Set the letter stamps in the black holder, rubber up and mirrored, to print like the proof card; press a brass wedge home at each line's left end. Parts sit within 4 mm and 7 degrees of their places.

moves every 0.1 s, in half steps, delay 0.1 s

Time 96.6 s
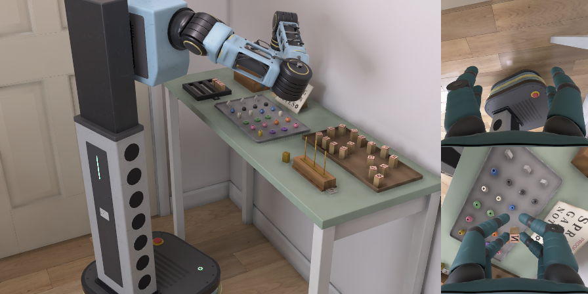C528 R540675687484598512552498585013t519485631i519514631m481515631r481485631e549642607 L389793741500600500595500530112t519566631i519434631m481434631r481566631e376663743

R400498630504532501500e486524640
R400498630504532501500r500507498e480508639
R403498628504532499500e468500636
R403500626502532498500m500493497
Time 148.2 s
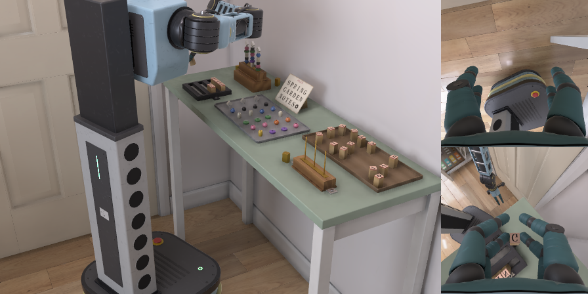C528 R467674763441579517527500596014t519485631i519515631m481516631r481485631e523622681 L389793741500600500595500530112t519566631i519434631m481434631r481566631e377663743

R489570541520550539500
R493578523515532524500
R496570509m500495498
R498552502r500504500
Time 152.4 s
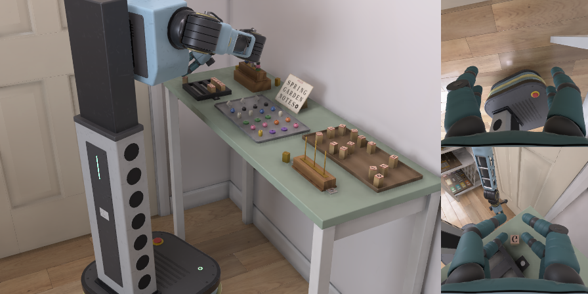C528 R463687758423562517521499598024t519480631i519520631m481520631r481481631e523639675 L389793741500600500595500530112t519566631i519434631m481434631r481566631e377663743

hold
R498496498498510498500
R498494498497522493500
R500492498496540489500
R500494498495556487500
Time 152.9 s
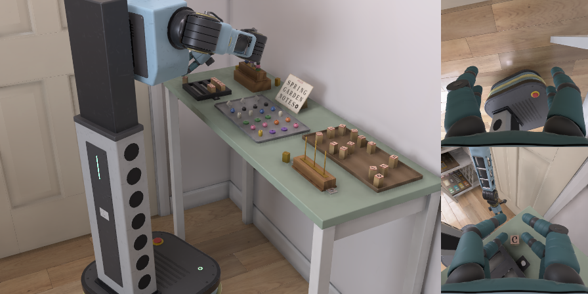C528 R463687758425563520525500597024t519480631i519520631m481520631r481481631e525639675 L389793741500600500595500530112t519566631i519434631m481434631r481566631e377663743

R498496500491570484500e545430491
R496496499489580483500
R496496499487584485500
R498496498485584486500
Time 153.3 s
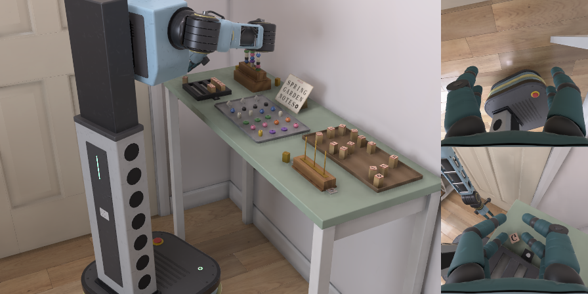C528 R463687759444571542559500580024t519480631i519520631m481520631r481480631e532628673 L389793741500600500595500530112t519566631i519434631m481434631r481566631e377663743

R500498500482586490500
R503496503482588490500e456472533
R507496506481590492500
R507496506481588494500
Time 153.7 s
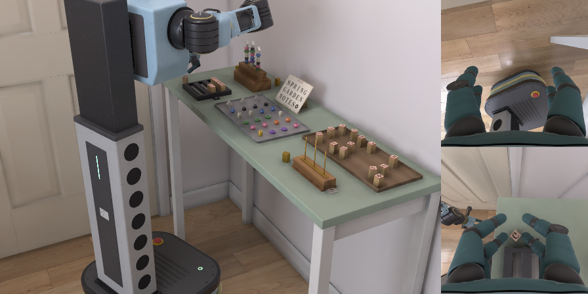C528 R464687760474580554590501543024t519480631i519520631m481520631r481480631e528616678 L389793741500600500595500530112t519566631i519434631m481434631r481566631e376663743

R505498505480580496500e447532527
R504500501482570498500e450550522
R504504499486554499500
R505506497490538500500e469538510
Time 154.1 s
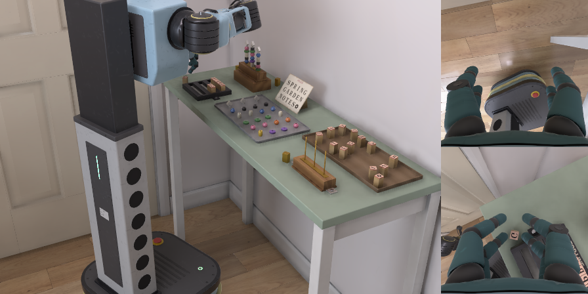C528 R465687761501586551600501497024t519480631i519520631m481520631r481480631e519619683 L389793741500600500595500530112t519566631i519434631m481434631r481566631e376663743

R503506497494522501500
hold
hold
hold
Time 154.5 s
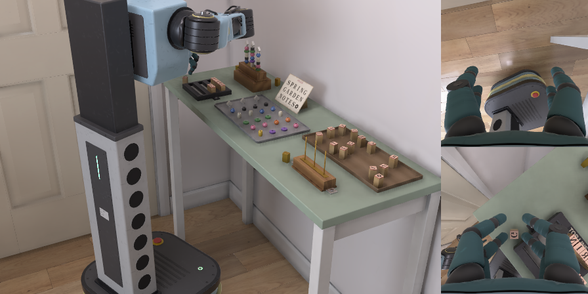C528 R466688761509588546598500480024t519480631i519520631m481520631r481480631e516624684 L389793741500600500595500530112t519566631i519434631m481434631r481566631e376663743

R500506498500502500500e496512499
R498512498e492522500
R498522498500502500500e493532496
R501526496e493532496
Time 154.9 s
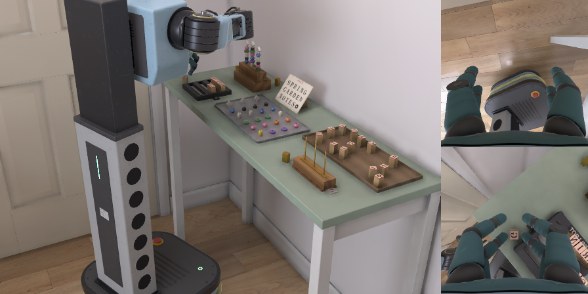C528 R466689761510588546598500479024t519480631i519520631m481520631r481480631e515625684 L389793741500600500595500530112t519566631i519434631m481434631r481566631e376663743

R501524496e493530496
R501518496e495524497
Re494518499
hold
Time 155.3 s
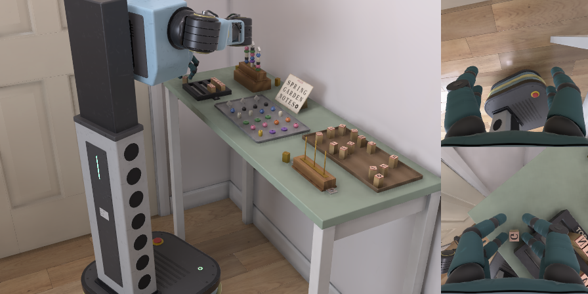C528 R466693761510588546598500478024t519480631i519520631m481520631r481480631e514630683 L389793741500600500595500530112t519566631i519434631m481434631r481566631e377663743

R500500498
Rt500505500i500495500m500495500r500505500
Rt500507498i500490497m500490497r500510497
Rt500504500i500496500m500496500r500504500
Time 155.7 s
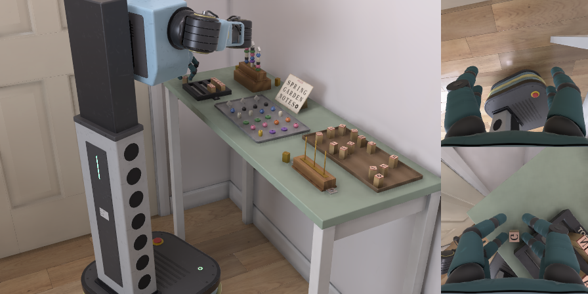C528 R466694761510588546598500478022t519481631i519519631m481519631r481481631e514632683 L389793741500600500595500530112t519566631i519434631m481434631r481566631e376663743

Rt500508497i500487495m500488495r500512495
Rt500514494i500479490m500477489r500523489
R500490498t500515493i500478489m500475488r500525488
R500480498t500494503i500509504m500500501r500499501e500502500
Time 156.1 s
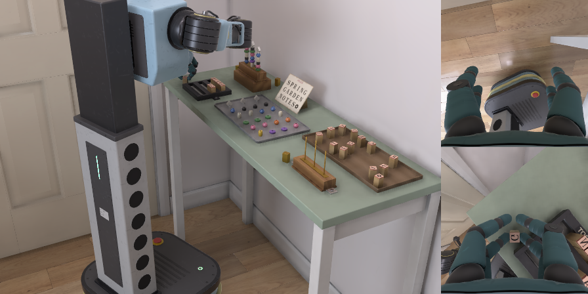C528 R466694761510588546598500478000t519491628i519506627m481515630r481486630e514632683 L389793741500600500595500530112t519566631i519434631m481434631r481566631e376663743

R500466498m500501502e500508498
R499456496r500499501
R499452496
R499456496
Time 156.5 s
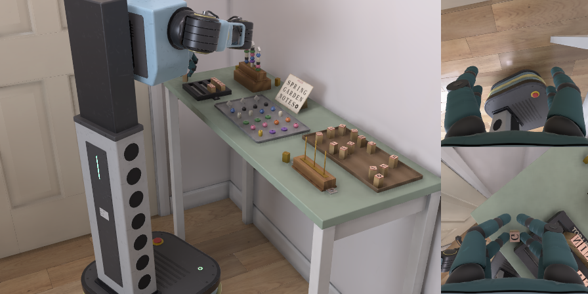C528 R466689761510588546598500478010t519486631i519512630m481516632r481484631e515632683 L389793741500600500595500530112t519566631i519434631m481434631r481566631e376663743

R500470498
Rm500498499
Rr500502500
hold
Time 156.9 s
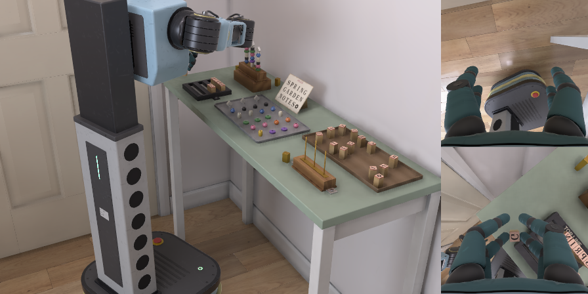C528 R466683761510588546598500478013t519485631i519514631m481516632r481484631e516630683 L389793741500600500595500530112t519566631i519434631m481434631r481566631e376663743

Rm500498499
Rr500503499
R501496496
R503478497500498500500m500498499
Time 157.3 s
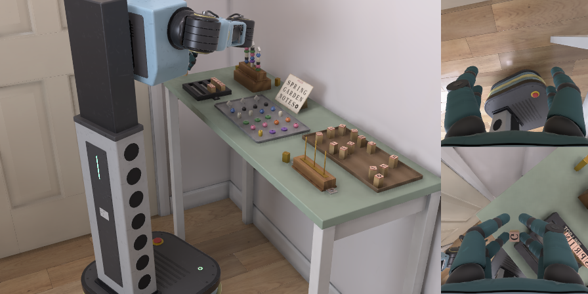C528 R466683761510588546598500478013t519485631i519514631m481516631r481484632e516630683 L389793741500600500595500530112t519566631i519434631m481434631r481566631e376663743

R513458497500490498500r500503499
R536448493500470498500
R566452490500448498500m500497499r500503499
R591470487500428500500e597484441
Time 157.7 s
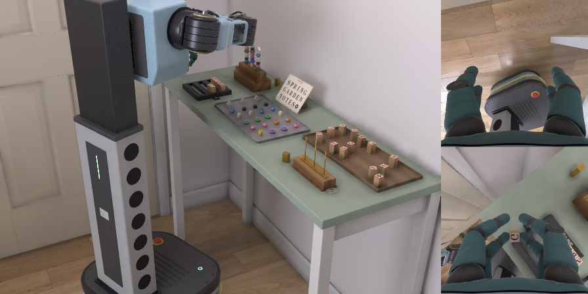C528 R468678761508588546599499484013t519485631i519514631m481516631r481484632e519628682 L389793741500600500595500530112t519566631i519434631m481434631r481566631e376663743

R603492485500418500500e595492430
R595526486500424498500
R576552488502440498500r500504499
R545564491502462500500
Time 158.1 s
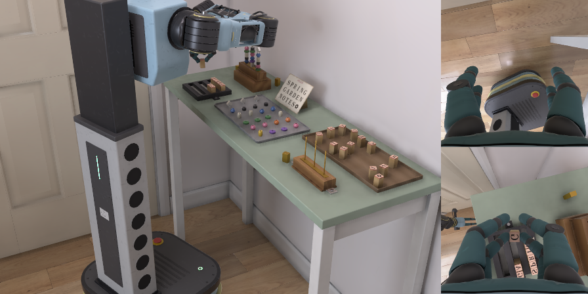C528 R483676759488588545596498528013t519485631i519515631m481516631r481484631e534627672 L389793741500600500595500530112t519566631i519434631m481434631r481566631e376663743

R522558494500482500500
R505538495m500496499
hold
Rr500504498
